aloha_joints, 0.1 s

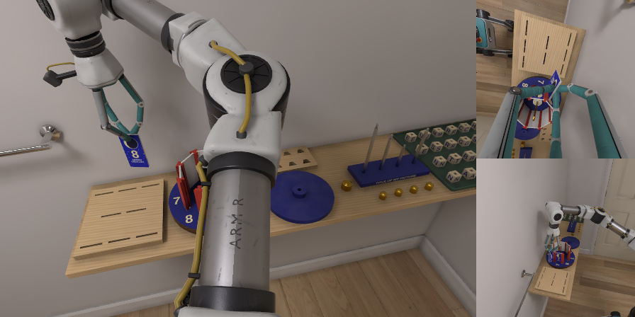R joints 123 26 -94 59 -80 102 -125, 701 -141 230, 10 -4 -99, 92 -38 10, 0, tips 0 -8 198, 4 4 199, -4 4 199. Torso joints 217. Base. Camera 101 -262 592, 75 -17 -64, -27 -96 -7
[2.151, 0.462, -1.642, 1.024, -1.404, 1.789, -2.188, 0.00, 0.000, -0.008, 0.198, 0.004, 0.004, 0.199, -0.004, 0.004, 0.199, 0.217, 0.000, 0.000, 0.000]

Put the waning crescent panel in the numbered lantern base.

[2.194, 0.632, -1.643, 1.222, -1.390, 1.843, -1.907, 0.15, 0.000, 0.012, 0.190, -0.019, -0.012, 0.186, 0.020, -0.012, 0.186, 0.217, 0.000, 0.000, 0.000]
